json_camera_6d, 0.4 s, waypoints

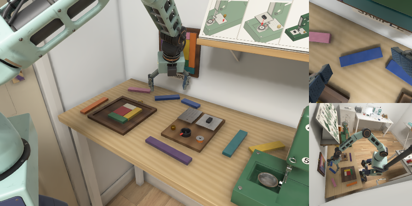R 59 -66 952, -1 57 82, 100 -6 5, 126. Base. Camera 1248, -3 -86 -51
{"arm": {"position": [0.059, -0.066, 0.952], "rotation": [-0.077, -0.819, 0.568, 0.997, -0.059, 0.050], "gripper": 0.126}, "base": [0.000, 0.000, 0.000]}

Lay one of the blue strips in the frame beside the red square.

{"arm": {"position": [0.056, -0.034, 0.984], "rotation": [-0.081, -0.823, 0.562, 0.997, -0.069, 0.042], "gripper": 0.126}, "base": [0.000, 0.000, 0.000]}
